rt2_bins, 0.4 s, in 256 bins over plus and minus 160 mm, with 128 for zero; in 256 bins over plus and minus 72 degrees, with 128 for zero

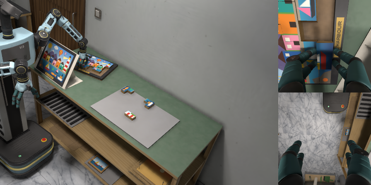R 461 -191 290, 0 0 -100, 0 100 0, 112, tips 19 -66 131, 19 66 131, -19 66 131, -19 -66 131. L 140 587 50, 0 0 -100, 18 -98 0, 38, tips 18 27 131, 19 -27 131, -19 -27 131, -19 27 131. Base. Camera 1546 -854 1301, -39 70 -59, 81 57 15

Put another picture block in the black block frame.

0 128 128 128 128 128 128 0 128 128 128 128 128 128 128 128 128 128 128 128 128 128 129 128 128 128 161 128 129 128 128 128 128 128 128 128 128 128 128 128 128 128
